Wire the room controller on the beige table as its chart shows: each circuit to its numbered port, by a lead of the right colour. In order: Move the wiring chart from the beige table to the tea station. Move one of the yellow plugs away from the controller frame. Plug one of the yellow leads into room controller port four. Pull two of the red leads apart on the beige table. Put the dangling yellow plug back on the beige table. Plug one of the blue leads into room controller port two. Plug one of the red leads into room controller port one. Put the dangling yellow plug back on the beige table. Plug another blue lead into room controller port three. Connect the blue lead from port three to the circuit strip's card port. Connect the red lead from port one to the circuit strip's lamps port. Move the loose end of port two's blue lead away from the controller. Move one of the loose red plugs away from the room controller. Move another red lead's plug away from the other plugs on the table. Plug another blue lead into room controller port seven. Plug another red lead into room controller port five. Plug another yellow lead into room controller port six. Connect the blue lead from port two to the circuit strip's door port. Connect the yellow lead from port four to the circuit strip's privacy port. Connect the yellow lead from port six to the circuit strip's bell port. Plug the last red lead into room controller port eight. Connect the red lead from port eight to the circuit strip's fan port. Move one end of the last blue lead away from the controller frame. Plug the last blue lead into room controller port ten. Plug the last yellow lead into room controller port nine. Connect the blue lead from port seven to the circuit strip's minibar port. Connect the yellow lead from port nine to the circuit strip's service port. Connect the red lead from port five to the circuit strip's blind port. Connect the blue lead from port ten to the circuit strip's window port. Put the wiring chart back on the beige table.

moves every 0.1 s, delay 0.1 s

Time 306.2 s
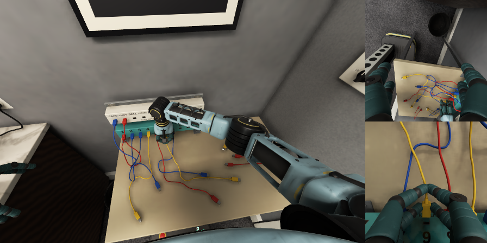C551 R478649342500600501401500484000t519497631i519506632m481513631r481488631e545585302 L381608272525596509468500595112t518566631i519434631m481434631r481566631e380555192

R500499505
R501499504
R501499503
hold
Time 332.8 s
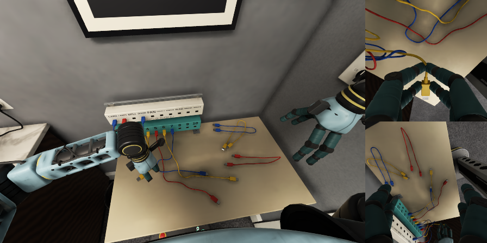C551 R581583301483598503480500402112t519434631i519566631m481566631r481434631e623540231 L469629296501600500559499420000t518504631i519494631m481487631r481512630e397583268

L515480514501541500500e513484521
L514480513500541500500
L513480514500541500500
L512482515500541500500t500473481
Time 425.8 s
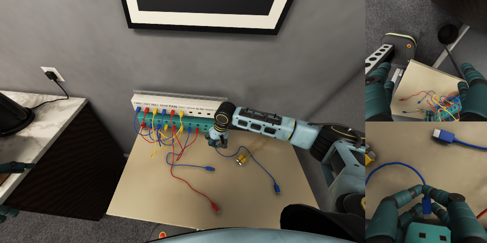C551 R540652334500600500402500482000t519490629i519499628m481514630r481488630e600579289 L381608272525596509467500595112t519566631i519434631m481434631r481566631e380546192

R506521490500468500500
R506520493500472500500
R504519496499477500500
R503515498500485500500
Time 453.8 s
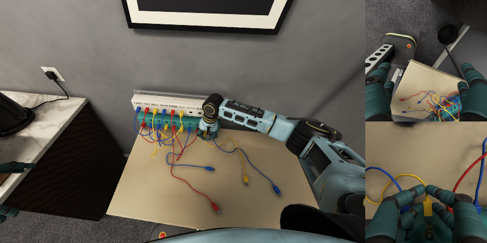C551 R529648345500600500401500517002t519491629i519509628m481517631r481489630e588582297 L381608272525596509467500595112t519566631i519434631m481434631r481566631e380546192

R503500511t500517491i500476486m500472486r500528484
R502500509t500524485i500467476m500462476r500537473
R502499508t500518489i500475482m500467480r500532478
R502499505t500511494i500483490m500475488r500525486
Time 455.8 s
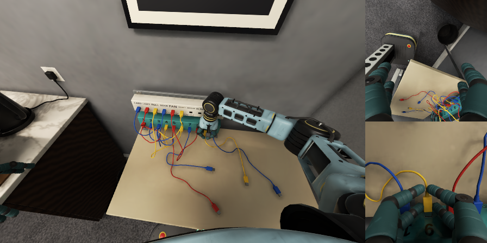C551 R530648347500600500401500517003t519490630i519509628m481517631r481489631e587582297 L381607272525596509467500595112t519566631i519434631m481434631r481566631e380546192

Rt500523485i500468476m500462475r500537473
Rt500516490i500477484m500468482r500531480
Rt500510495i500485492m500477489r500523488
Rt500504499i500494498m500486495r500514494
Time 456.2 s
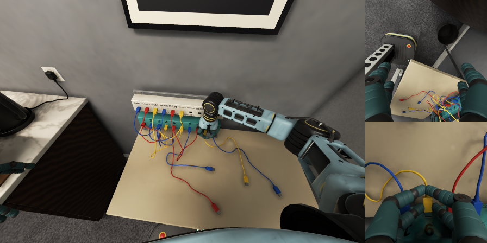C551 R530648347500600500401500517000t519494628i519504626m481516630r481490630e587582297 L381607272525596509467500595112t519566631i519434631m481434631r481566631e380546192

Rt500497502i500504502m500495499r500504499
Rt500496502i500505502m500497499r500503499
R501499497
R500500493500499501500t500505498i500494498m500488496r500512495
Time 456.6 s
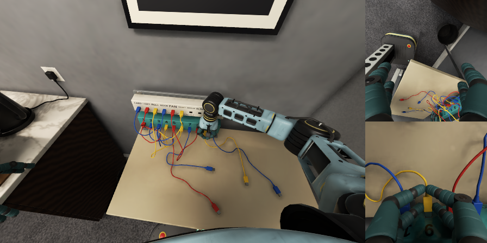C551 R530648347500600500401500517001t519491630i519508628m481518631r481489631e587582297 L381607272525596509467500595112t519566631i519434631m481434631r481566631e380546192

R500500484500497501500t500516491i500478487m500473487r500526485e508497497
R500502476499492501500t500524484i500467475m500461475r500537472
R502505469499484500500t500518488i500474481m500466479r500533477
R503510466499477500500t500512494i500482489m500474487r500525486
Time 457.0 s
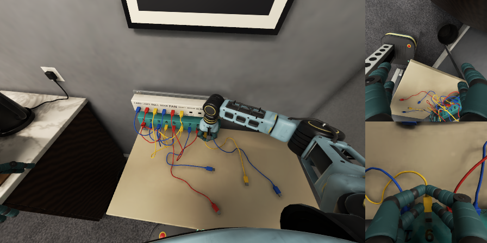C551 R530649341499600500401499512000t519495628i519504627m481516630r481491630e591581295 L381608272525596509468500595112t519566631i519434631m481434631r481566631e380546192

R505514470500470500500t500505498i500491495m500483493r500516492
R507518476500466500500t500499501i500501500m500492497r500507497
R507520483500465500500t500496502i500506502m500497499r500503499
R507521487499467500500t500496501m500497499r500503499
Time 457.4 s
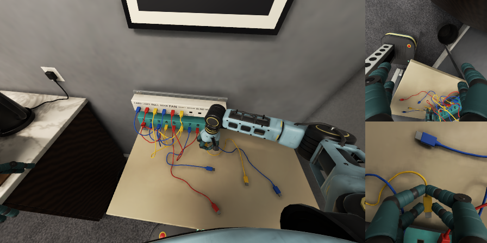C551 R531654332500600500403500476000t519493629i519506627m481517631r481489630e595582292 L381608272525596509467500595112t519566631i519434631m481434631r481566631e380546192

R506521491499472500500
R506520495500479500500t500510495i500485493m500480492r500519491
R504516497500487500500t500521488i500471481m500467481r500532479
R502511499500493500500t500523486i500468477m500462476r500537473
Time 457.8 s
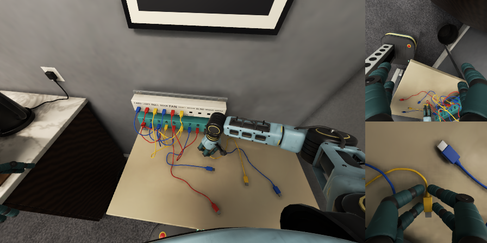C551 R533661329500600499415500447000t519494628i519505627m481516631r481490630e595583291 L381608272525596509467500595112t519566631i519434631m481434631r481566631e380546192

R501506499m500463476
Rt500522487
Ri500470479
hold
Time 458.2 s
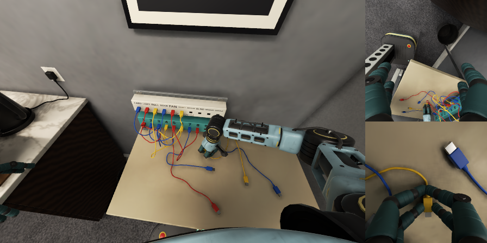C551 R533663329500600499418500443000t519495628i519504626m481516630r481490630e595584291 L381608272525596509467500595112t519566631i519434631m481434631r481566631e380546192

Rt500522487i500469478
hold
Rt500521488i500471479m500465478r500534476
Rt500510494i500484490m500476488r500521487
R501500499t500493501i500506501m500495498r500500498
Rt500484503i500517504m500505501r500489501
Rt500486502m500506501r500488501
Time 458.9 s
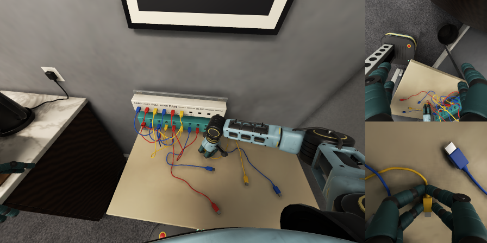C551 R533663329500600499418500443005t519488630i519509629m481516630r481486630e595584291 L381608272525596509467500595112t519566631i519434631m481434631r481566631e380546192

Rm500507501r500489501
R501499500m500503500r500491500
Ri500503500m500501500r500494500
hold
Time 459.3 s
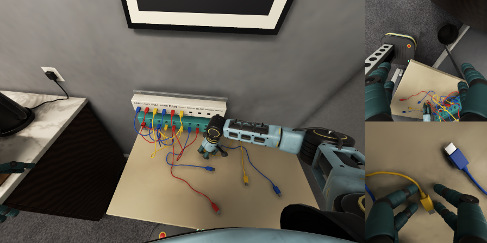C551 R533663329500600499417500444026t519479631i519521631m481522631r481476631e595584291 L381608272525596509467500595112t519566631i519434631m481434631r481566631e380546192

hold
Rr500499501
Rr500500501
Rr500501500
Rr500502500
Rr500502500
Rr500502500
hold
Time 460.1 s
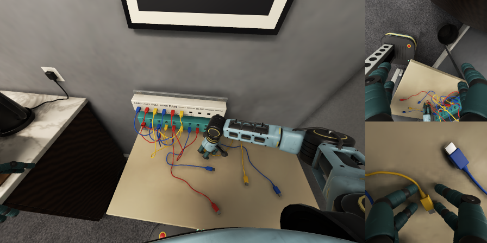C551 R533663329500600499417500444027t519479631i519522631m481522631r481478631e595584291 L381608272525596509467500595112t519566631i519434631m481434631r481566631e380546192

Rr500501500
R501499499500497500500
R503500499500490500500
R505500498500482500500
R507501498500476500500
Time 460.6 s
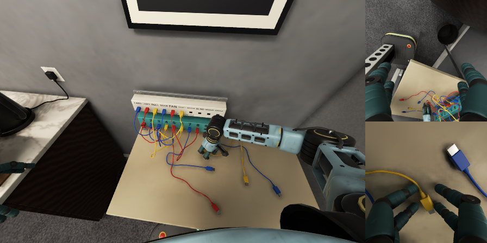C551 R534663329500600499423500436027t519479631i519522631m481522631r481479631e595583291 L381608272525596509467500595112t519566631i519434631m481434631r481566631e380546192

R508501497500474500500
R507501497500474500500
R506501498500479500500
R504501499500487500500r500500499
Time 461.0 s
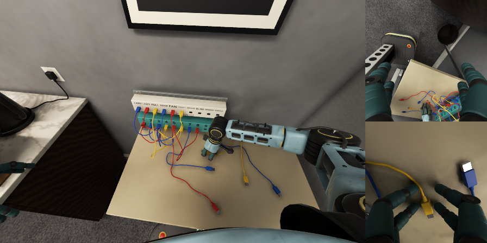C551 R536664328500600499446500416027t519479631i519522631m481522631r481479631e597582291 L381608272525596509467500595112t519566631i519434631m481434631r481566631e380546192

R502500499500494500500
hold
hold
Rr500499500
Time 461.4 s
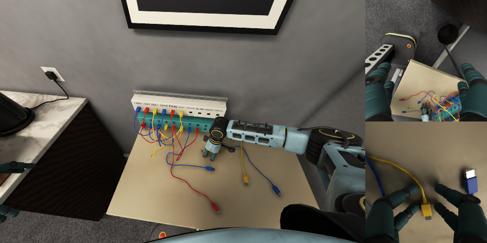C551 R536664328500600500450500413027t519479631i519522631m481522631r481479630e597582290 L381608272525596509467500595112t519566631i519434631m481434631r481566631e380546192

R501500500500498500500t500504500i500495500m500495500r500503501
R501501501500492500500
R501501502500488500500t500504500i500495500m500495500r500504500
R501501502500486500500t500504500i500495500m500495500r500505500
R501500501500489500500t500504500i500495500m500495500r500505500
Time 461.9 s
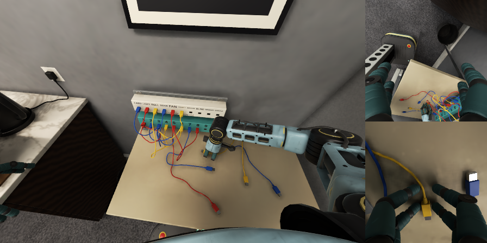C551 R536664329500600500460500408017t519484631i519516631m481516631r481483631e597582291 L381608272525596509467500595112t519566631i519434631m481434631r481566631e380546192

R502500500500493500500t500504500i500495500m500495500r500505500
Rt500504500i500495500m500498500r500501500
Rt500504500i500495500m500500499r500500499
R501501499t500504500i500495500
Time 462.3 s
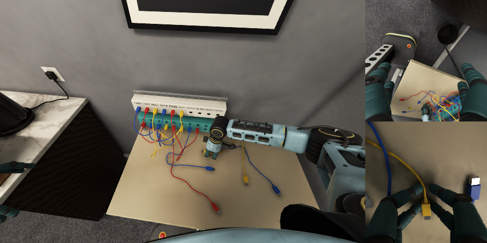C551 R537664329500600500466500406006t519488631i519510631m481515631r481484631e597581291 L381608272525596509467500595112t519566631i519434631m481434631r481566631e380546192

Rt500505500i500495500
Rt500505500i500495500
Rt500505500i500494500m500501500r500499500
Rt500506499i500494499
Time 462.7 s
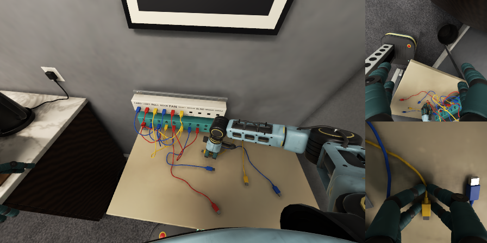C551 R537664329501600499466500406000t519492632i519508632m481516631r481484631e597582291 L381608272525596509467500595112t519566631i519434631m481434631r481566631e380546193

Rt500507499i500493499
Rt500505498i500492497m500495499r500504499
Rt500516491i500476486m500479491r500521491
Rt500525484i500463473m500466480r500534481
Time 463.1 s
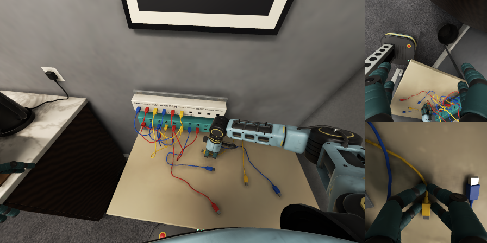C551 R537664329501600499466500406000t519493632i519507632m481513630r481486630e597582291 L381608272525596509467500595112t519566631i519434631m481434631r481566631e380546193

Rt500529480i500458466m500463474r500537475
Ri500459467
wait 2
R501497500
R501491499
R501478499e506488502
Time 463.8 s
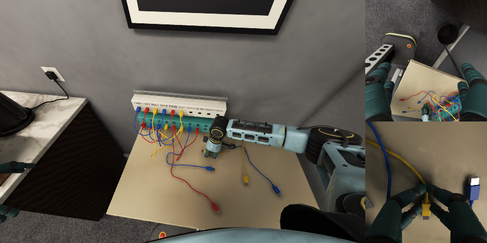C551 R537663329501600499466500406000t519494631i519506632m481513630r481487630e597581291 L381608272525596509467500595112t519566631i519434631m481434631r481566631e380546192

R500462499501502500500
R498455498501509500500
R496457497500519501500
R494465495500530501500
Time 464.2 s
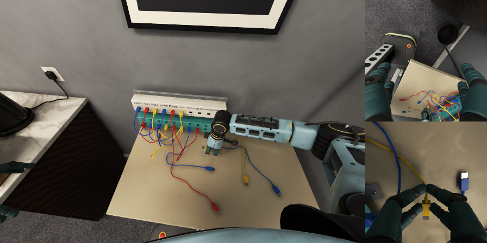C551 R536651328500600501460501408000t519494631i519506632m481513630r481487630e600576291 L381607272525596509467500595112t519566631i519434631m481434631r481566631e380546192

R492472492500537501500
R491481492501541501500
R490489493501542501500
R489496495501542501500
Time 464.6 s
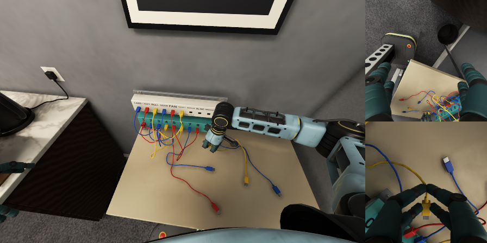C551 R533642326500600502425501433000t519494631i519506632m481513630r481487630e601575291 L381607272525596509467500595112t519566631i519434631m481434631r481566631e380546192

R489501497501543501500
R489505502501543501500
R490508509502542501500
R492511518501537501500
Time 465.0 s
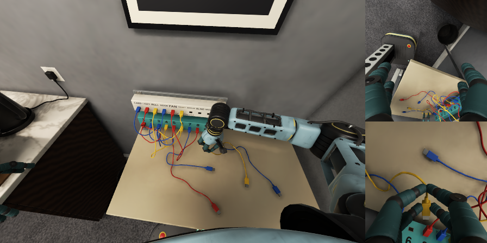C551 R529643326500600503402501479000t519494631i519506632m481513630r481487630e597579292 L381607272525596509467500595112t519566631i519434631m481434631r481566631e380546192

R495513527502529500500e483506509
R499512529501519500500
R502510528
R503507520
